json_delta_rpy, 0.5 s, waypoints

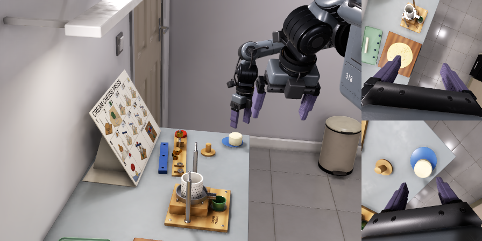R 232 -563 111, 5 1 -100, -82 -57 -4, 67. L 379 172 504, 1 -35 -94, -99 9 -5, 94. Base. Camera 729 1018 907, -14 -89 -44, -99 15 3

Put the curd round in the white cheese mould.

{"right": {"position": {"x": 8.1, "y": -19.9, "z": -25.0}, "rotation": {"roll": -0.6, "pitch": 2.4, "yaw": -3.6}}, "left": {"position": {"x": -0.2, "y": 0.4, "z": -0.5}}, "base": {"forward": 0.0, "left": 0.1, "turn_left": 0.0}}
